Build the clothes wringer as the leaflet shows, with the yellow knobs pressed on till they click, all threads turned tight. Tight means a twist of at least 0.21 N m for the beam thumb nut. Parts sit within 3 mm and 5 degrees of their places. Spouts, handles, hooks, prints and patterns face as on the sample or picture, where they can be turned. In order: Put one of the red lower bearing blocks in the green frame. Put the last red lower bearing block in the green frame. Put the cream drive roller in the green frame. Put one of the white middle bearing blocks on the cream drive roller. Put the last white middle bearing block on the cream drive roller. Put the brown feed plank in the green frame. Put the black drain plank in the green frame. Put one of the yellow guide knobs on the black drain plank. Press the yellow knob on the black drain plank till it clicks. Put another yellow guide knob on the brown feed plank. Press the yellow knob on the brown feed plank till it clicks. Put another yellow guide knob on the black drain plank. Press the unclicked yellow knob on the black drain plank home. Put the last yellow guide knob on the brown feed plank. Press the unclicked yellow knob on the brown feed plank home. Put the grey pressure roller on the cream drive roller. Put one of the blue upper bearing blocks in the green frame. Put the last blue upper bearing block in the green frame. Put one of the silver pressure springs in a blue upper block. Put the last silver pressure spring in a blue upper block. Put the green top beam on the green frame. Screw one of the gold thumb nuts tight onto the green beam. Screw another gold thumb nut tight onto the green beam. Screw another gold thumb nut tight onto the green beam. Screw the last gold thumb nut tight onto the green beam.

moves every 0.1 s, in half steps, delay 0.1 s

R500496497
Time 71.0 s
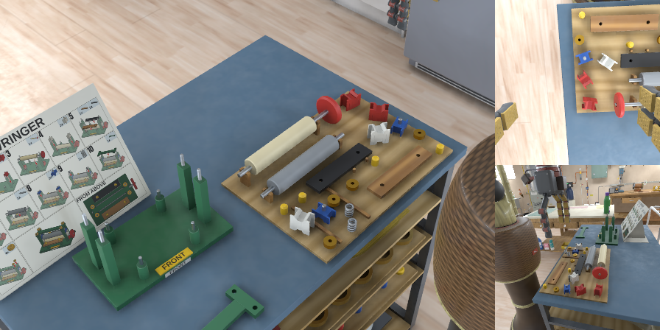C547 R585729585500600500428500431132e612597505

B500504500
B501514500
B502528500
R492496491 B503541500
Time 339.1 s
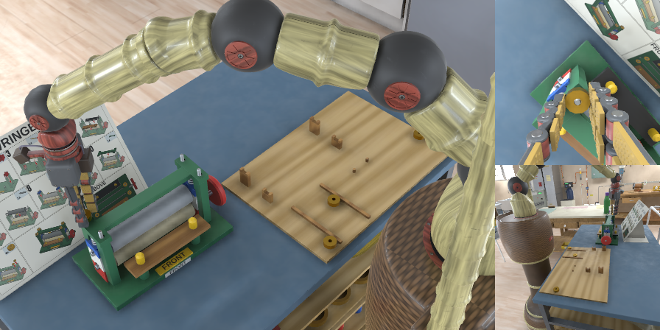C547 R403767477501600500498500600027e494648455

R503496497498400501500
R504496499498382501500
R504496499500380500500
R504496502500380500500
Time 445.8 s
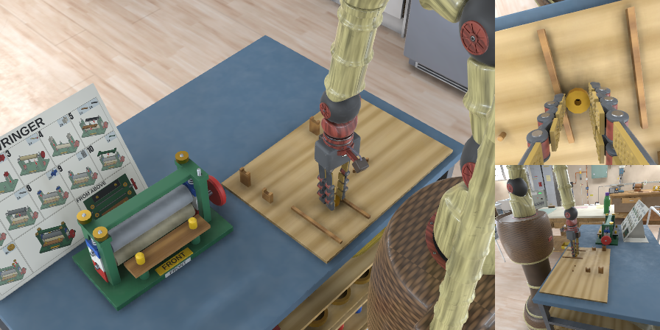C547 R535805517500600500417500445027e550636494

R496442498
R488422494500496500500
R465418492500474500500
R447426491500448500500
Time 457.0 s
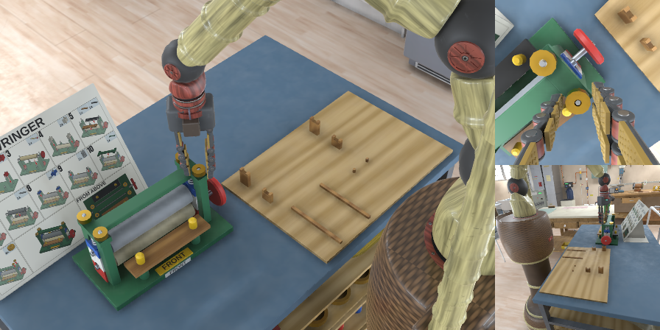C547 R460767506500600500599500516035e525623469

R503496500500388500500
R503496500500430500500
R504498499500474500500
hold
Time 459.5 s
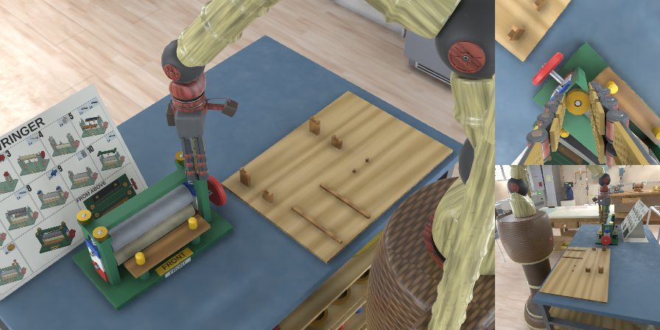C547 R460767506500600500485500401027e525624468

R502496499501620502500
R502496499501620502500
R502496499500620500500
R502496499500620500500
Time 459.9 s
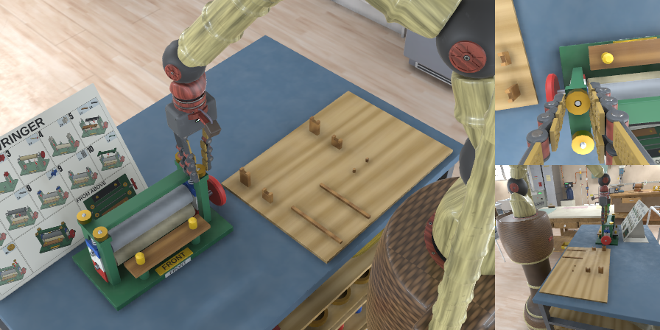C547 R460767506500600500414500449027e525624468

R502496499500620500500
R502496499500620500500
R502496499501620502500
R502496499500620500500
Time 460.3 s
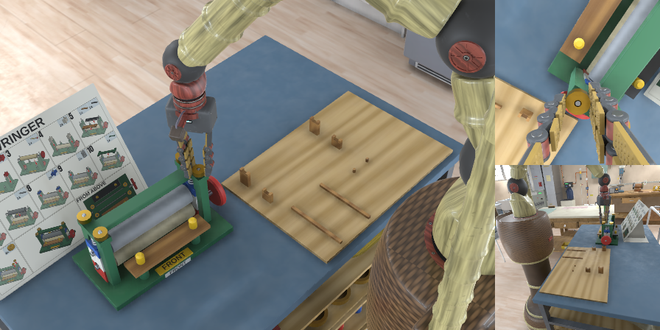C547 R460767506500600500406500534027e525624469

R503496500500620500500
R503496500500620500500
R503496500500620500500
R503496500500620500500
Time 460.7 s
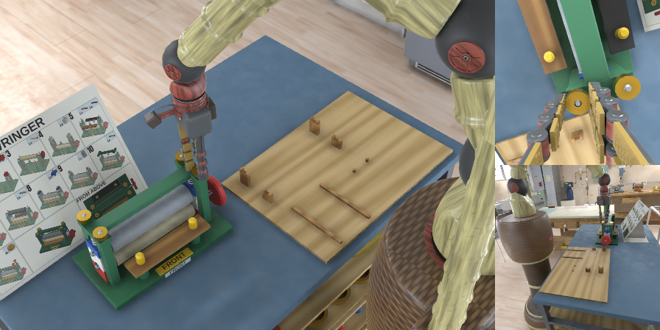C547 R460767506500600500477500597027e525623469

R503496500500610500500
R503496500502570499500
hold
R503496500500504500500
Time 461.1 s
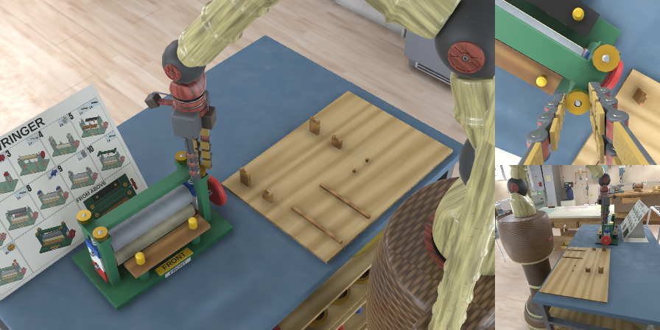C547 R460767506500600500529500596027e525624469

hold
hold
R503496500501500502510
R503496500501496502508
R503496500500488500500
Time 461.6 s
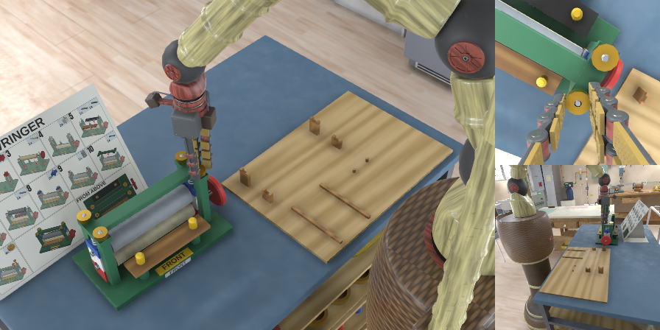C547 R460767506500600500529500596027e525624469

R503496500500474500500
R503496500500438500500
R504496499500402500500
R504496499500384500500
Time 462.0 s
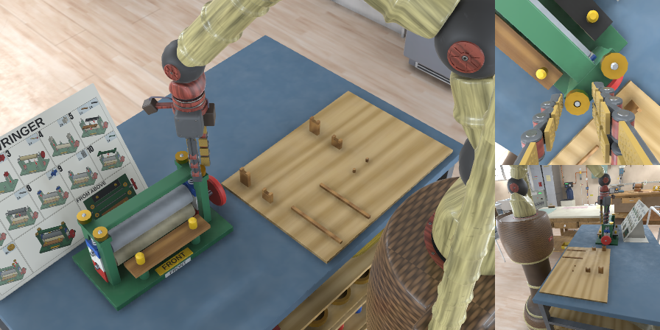C547 R460767506500600500497500600035e525624469

R504496499500380500500
R503496500500380500500
R503496500498380501500
R503496500498382501500
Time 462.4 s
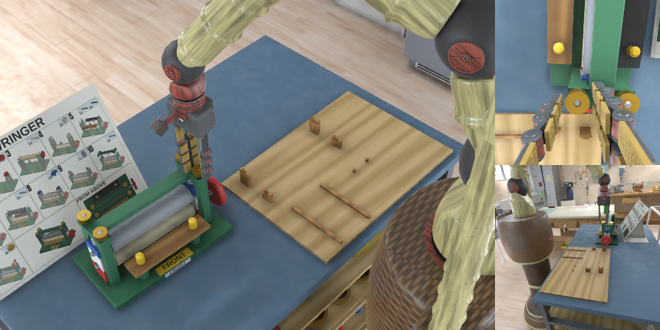C547 R460767506500600500421500561035e525623468

R504496499500382500500
R504496499500380500500
R503496500500380500500
R503496500500380500500
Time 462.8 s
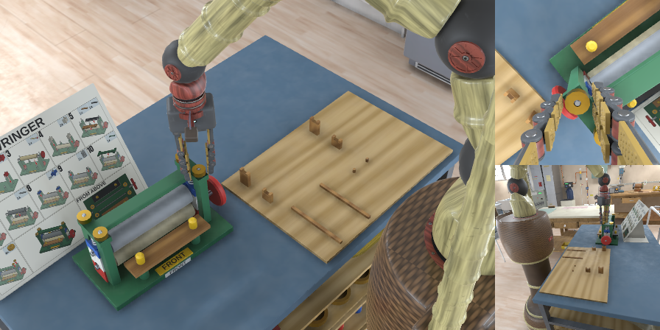C547 R460767506500600500402500478035e525623468

R503498500500380500500
R503498500500380500500
R503496500500382500500
R504496499500382500500
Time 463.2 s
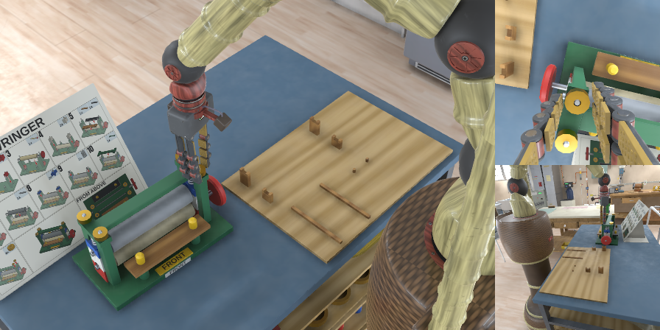C547 R460767506500600500455500411035e525623469

R504496499500380500500
R503496500500380500500
R503496500500380500500
R503498500500380500500
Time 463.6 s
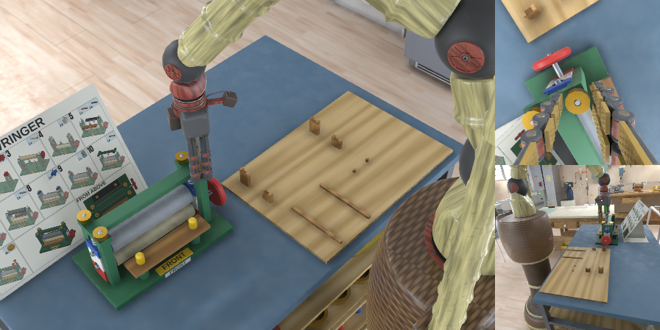C547 R460767506500600500540500408035e525623469

R503496500500380500500
R503496500500382500500
R504496499500382500500
R504498499500380500500
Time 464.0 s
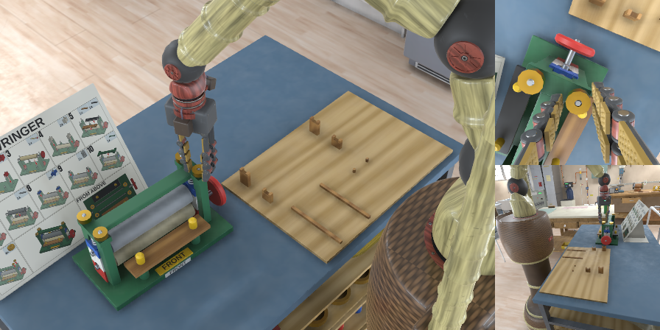C547 R460767506500600500596500472035e525623469

R502496499500380500500
R502496499500380500500
R503496500500388500500
R504496499500430500500
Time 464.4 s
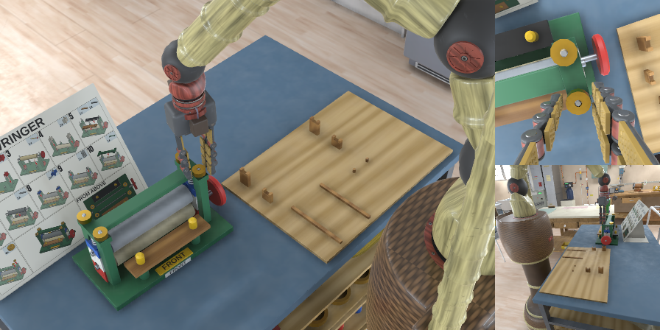C547 R460767506500600501583500556035e525623469

R504496499500474500500
hold
hold
R503498500498502501483
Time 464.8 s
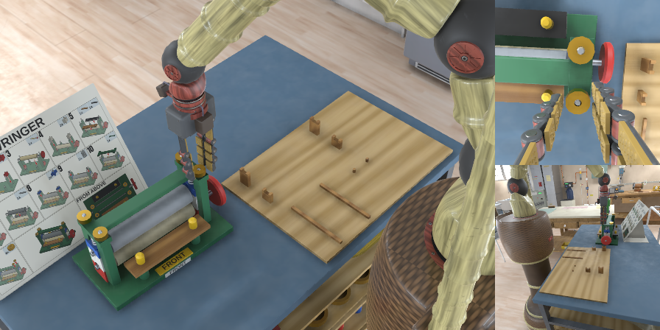C547 R460767506500600501569500572035e525623468

R503496500498504501500
R503496500500512500500
R503496500500526500500
R504498499500562500500
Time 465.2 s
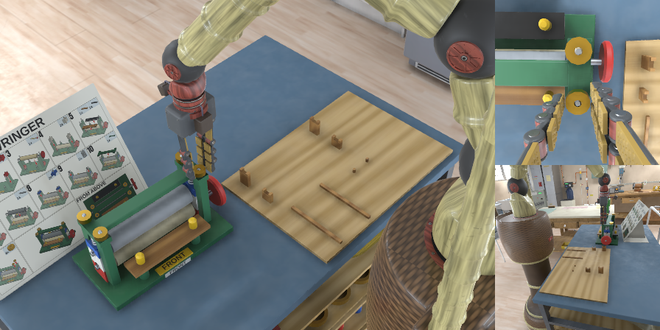C547 R460767506500600500574500568029e525623469

R504498499500598500500
R504498499500616500500
R504498499500620500500
R504498499500620500500
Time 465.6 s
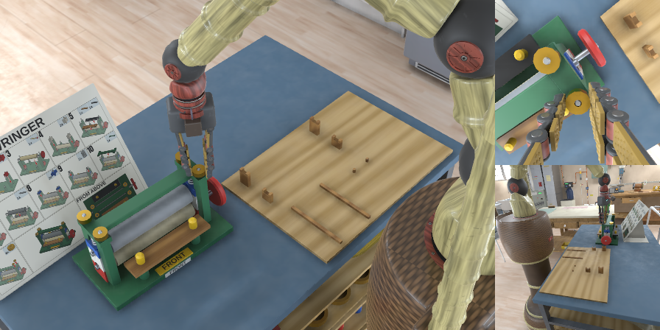C547 R460767506500600500600500503028e525623469

R504498499500620500500
R504498499500620500500
R503498497500620500500
R503496497500620500500
